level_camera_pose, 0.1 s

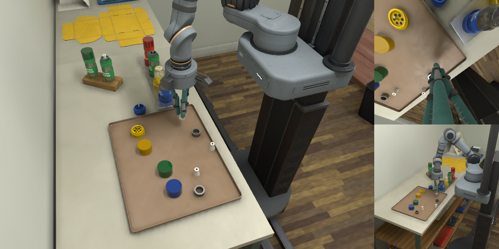R -20 690 737, 0 100 0, -31 0 95, 12. Base. Camera 766, 0 71 70, 100 0 0
R495672434500600500469500595012 B500500500

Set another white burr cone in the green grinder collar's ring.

R492664442500600500469500595000
